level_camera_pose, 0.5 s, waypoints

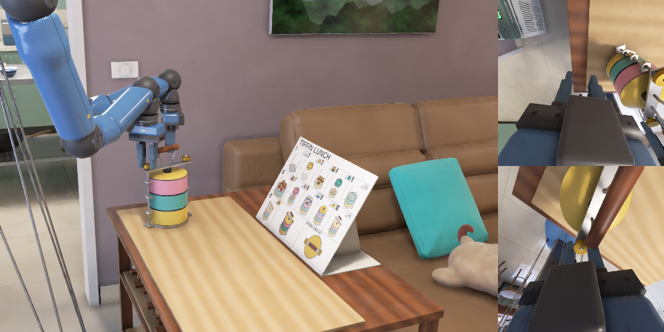R -286 525 1623, 0 100 0, 96 0 -28, 26. L -248 535 1840, -1 100 0, 22 0 -97, 32. Base. Camera 1539, 1 31 95, 100 -3 0
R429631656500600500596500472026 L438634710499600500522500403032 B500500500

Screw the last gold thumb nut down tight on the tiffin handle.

R429631656500600500527500404019
